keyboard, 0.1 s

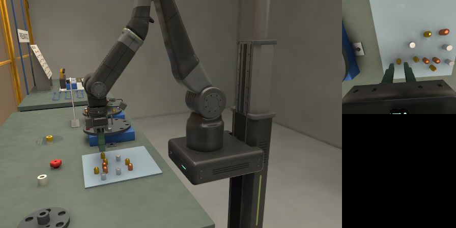R -256 363 871, 0 100 0, 35 0 -94, 26. Base. Camera 417, -1 27 96, 100 2 0

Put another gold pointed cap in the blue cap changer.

-
